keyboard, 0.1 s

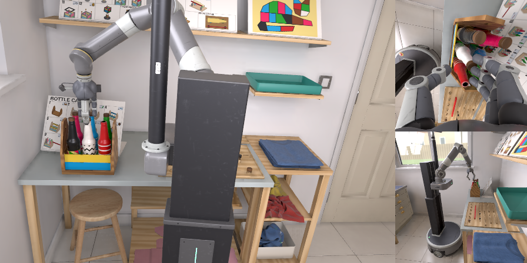R -452 519 1336, -4 99 16, -24 -16 96, 44, tips 0 -35 176, 30 33 178, 0 33 178, -30 33 178. Base. Camera 814, 3 38 92, 100 -9 0

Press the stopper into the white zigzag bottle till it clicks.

> f5
